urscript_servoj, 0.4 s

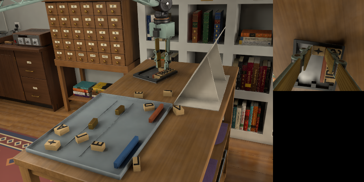R joints 35 75 38 0 67 -16, 925 -621 49, 0 0 -100, -33 -94 0, 45. Torso joints 221. Camera -442 -1117 533, 82 40 -41, 42 -91 -6
servoj([0.6071, 1.3161, 0.6570, 0.0023, 1.1704, -0.2715])
rq_move(190)
set_torso([0.221])

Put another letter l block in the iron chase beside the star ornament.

servoj([0.6070, 1.3030, 0.6604, 0.0026, 1.1799, -0.2714])
rq_move(189)
